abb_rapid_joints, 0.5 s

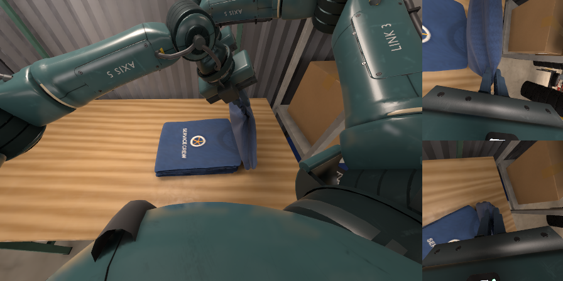R joints 122 29 -124 78 -91 103 -116, 544 -325 1106, 3 -62 -78, -46 -70 54, 7. L joints 93 -7 -75 88 -93 66 -110, 353 -249 1107, 4 -62 -78, -46 -70 54, 8. Torso joints 396. Base. Head -26 49. Camera 100 -34 1322, 60 -29 -75, -43 -90 0
T_ROB_R: MoveAbsJ [121.5,29.4,-123.8,78.3,-91.0,103.2,-116.1], vmax, fine, tool0;
T_ROB_R: g_MoveTo 6.9;
T_ROB_L: MoveAbsJ [93.4,-7.0,-75.5,87.9,-93.2,66.0,-110.4], vmax, fine, tool0;
T_ROB_L: g_MoveTo 7.5;
Set_torso [396.3];
Set_base [0.0,0.0,0.0];
Set_head [-25.7,48.6];

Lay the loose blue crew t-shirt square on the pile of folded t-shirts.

T_ROB_R: MoveAbsJ [115.1,22.2,-121.4,72.8,-90.0,99.8,-111.8], vmax, fine, tool0;
T_ROB_R: g_MoveTo 5.5;
T_ROB_L: MoveAbsJ [89.8,2.8,-78.5,96.5,-95.1,65.5,-111.5], vmax, fine, tool0;
T_ROB_L: g_MoveTo 6.1;
Set_base [0.0,0.2,0.0];
